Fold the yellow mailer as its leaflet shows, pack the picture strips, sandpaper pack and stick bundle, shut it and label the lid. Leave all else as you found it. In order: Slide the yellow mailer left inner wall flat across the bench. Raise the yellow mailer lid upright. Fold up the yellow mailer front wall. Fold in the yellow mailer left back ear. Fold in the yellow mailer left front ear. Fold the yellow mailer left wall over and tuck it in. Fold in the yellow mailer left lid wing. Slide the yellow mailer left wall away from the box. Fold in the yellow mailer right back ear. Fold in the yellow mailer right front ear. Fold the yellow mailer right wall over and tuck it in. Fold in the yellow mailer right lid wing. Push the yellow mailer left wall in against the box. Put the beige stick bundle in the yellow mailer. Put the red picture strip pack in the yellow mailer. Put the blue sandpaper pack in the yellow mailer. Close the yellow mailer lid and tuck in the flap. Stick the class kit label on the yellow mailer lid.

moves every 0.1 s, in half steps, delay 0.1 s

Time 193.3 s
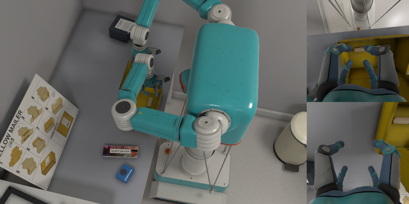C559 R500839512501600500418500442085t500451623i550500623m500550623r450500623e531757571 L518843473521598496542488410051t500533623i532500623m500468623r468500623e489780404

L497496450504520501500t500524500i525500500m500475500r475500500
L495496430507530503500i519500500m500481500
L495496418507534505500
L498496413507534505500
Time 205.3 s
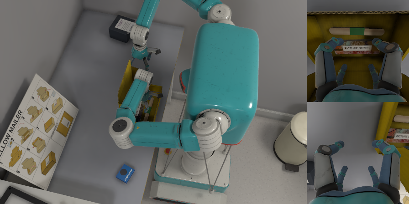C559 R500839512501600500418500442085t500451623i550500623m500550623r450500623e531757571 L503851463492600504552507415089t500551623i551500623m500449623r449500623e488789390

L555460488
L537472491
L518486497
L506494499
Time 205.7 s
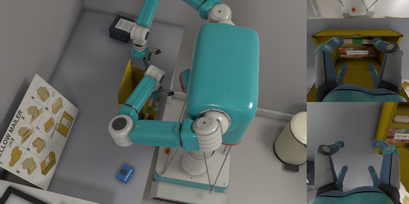C559 R500839512501600500418500442085t500451623i550500623m500550623r450500623e531757571 L515843460492600504552507415089t500551623i551500623m500449623r449500623e488786392

hold
hold
L502500487500504500500t500501500i501500500m500499500r499500500
L503500471500508500500
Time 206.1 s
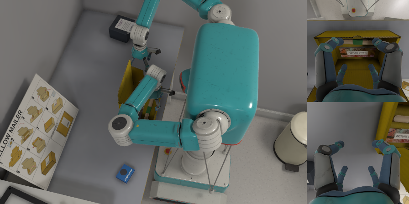C559 R500839512501600500418500442085t500451623i550500623m500550623r450500623e531757571 L515842460493600503552507415089t500551623i551500623m500449623r449500623e488786392

L500502445498516502500
L498502423498524502500i501500500e489486429
L491504410500530500500e491480408
L482504404500534498500
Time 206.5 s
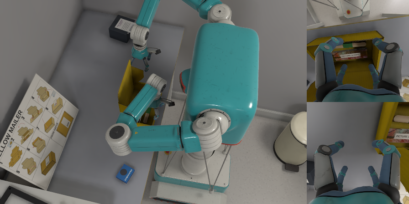C559 R500839512501600500418500442085t500451623i550500623m500550623r450500623e531757571 L514844444492600505536507407090t500552623i552500623m500448623r449500623e486784376

L472504404498536498500
L464506407496536501500
L461508412496534501500
L459508412498534498500
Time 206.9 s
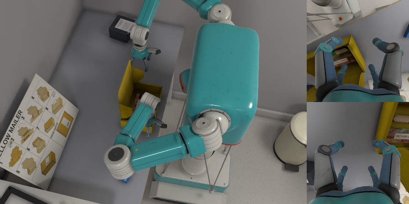C559 R500839512501600500418500442085t500451623i550500623m500550623r450500623e531757571 L508845426493600505513506401090t500552623i552500623m500448623r449500623e487779358

L459510414497536496500
L459514414496536499500
L460516416496534499500
L462516418495534497500
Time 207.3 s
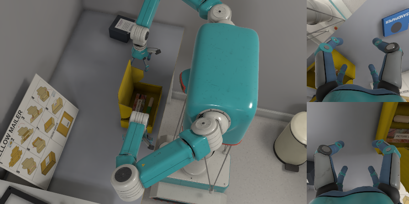C559 R500839512501600500418500442085t500451623i550500623m500550623r450500623e531757571 L497849405496600504484504401090t500552623i552500623m500448623r449500623e497770333

L462516418495536497500e537468448
L464516419495536497500
L466516425495534497500
L471516430497530496500
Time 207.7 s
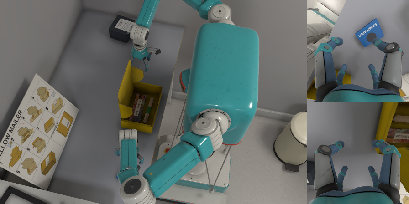C559 R501839512501600500418500442085t500451623i550500623m500550623r450500623e531757571 L489853387499600502459501409090t500552623i552500623m500448623r449500623e505764323

L478510449498522498500
L488504468498514500500
L495500487498508500500
hold
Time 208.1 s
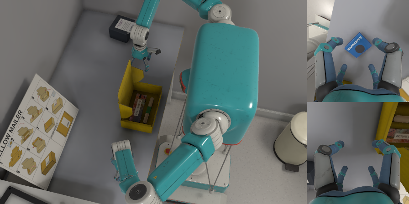C559 R501839512501600500418500442085t500451623i550500623m500550623r450500623e531757571 L486855379500600501448501414090t500552623i552500623m500448623r449500623e509763320

L500498500500500500500
hold
L502498500
L502506500
L500518502
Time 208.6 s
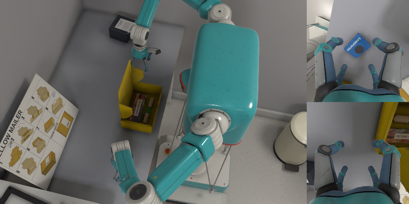C559 R501839512501600500418500442085t500451623i550500623m500550623r450500623e531757571 L486856379500600501448501414090t500552623i552500623m500448623r449500623e508763320

L500532502500502500500
L500538502
L500534502
L502528502
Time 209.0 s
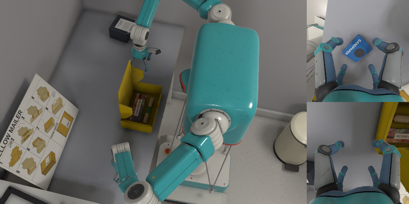C559 R500839512501600500418500442085t500451623i550500623m500550623r450500623e531757571 L486862379500600501447501415090t500552623i552500623m500448623r449500623e507767322

L502522500
L502518500
L500510500
hold
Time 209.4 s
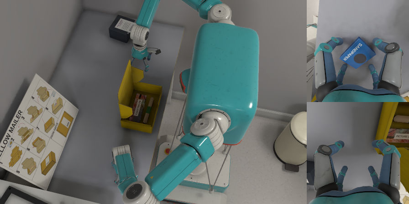C559 R500839512501600500418500442085t500451623i550500623m500550623r450500623e531757571 L486868380500600501447501415090t500552623i552500623m500448623r449500623e506771323

hold
Lt500496500i496500500m500504500r504500500
Lt500495500i495500500
Lm500505500r505500500
Li495500500m500505500r505500500
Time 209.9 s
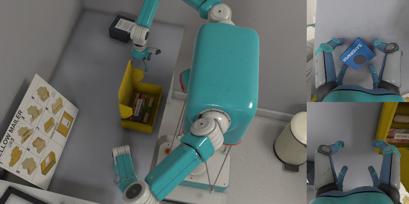C559 R500839512501600500418500442085t500451623i550500623m500550623r450500623e531757571 L486868380500600501447501415085t500549623i549500623m500451623r451500623e506771323

Lt500499500i495500500m500505500r505500500
Lt500498500i495500500m500505500r505500500
Lt500496500i495500500m500505500r505500500
Lt500495500i495500500m500505500r505500500
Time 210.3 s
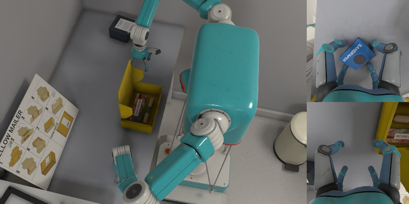C559 R500839512501600500418500442085t500451623i550500623m500550623r450500623e531757571 L486868380500600501447501415077t500547623i544500623m500456623r456500623e506771323

Lt500495500i495500500m500505500r505500500
Lt500495500i495500500m500505500r505500500
Lt500495500i495500500m500505500r505500500
Lt500501500i495500500m500500499r505500500
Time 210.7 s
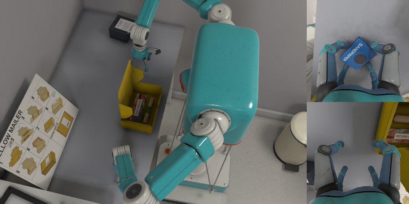C559 R500839512501600500418500442085t500451623i550500623m500550623r450500623e531757571 L486868380500600501447501415068t500541623i539500623m500460623r462500623e506771323

Lt500501500i495500500r506500500
Li498500500r506500500
Li500500499r506500500
Lt500498500i496500499m500503500r503500499
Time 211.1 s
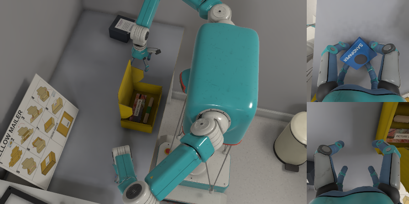C559 R500839512501600500418500442085t500451623i550500623m500550623r450500623e531757571 L486868380500600501447501415069t500542623i535500624m500460623r467500624e506771323

Lt500494499i490500498m500508499r508500497
Lt500490498i485500496m500513498r513500495
Lt500490498i485500496m500514497r514500495
hold
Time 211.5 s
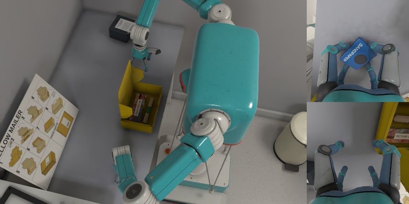C559 R500839512501600500418500442085t500451623i550500623m500550623r450500623e531757571 L486868380500600501447501415066t500540623i534500623m500461623r469500623e506771323

Lr513500496
hold
L502496500
L502488500
L502478500
L502468500
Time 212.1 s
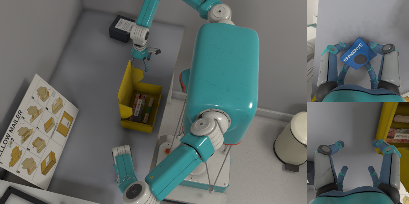C559 R500839512501600500418500442085t500451623i550500623m500550623r450500623e531757571 L486867380500600501447501415065t500540623i534500623m500462622r469500623e506771323

L500462500
L502466500e502476498
L502474500
L502484502
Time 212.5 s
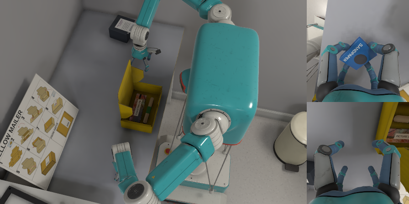C559 R500839512501600500418500442085t500451623i550500623m500550623r450500623e531757571 L486860379500600501447501415065t500540623i534500623m500462622r469500623e507766322

hold
hold
hold
L507494513
L516488530500496502500
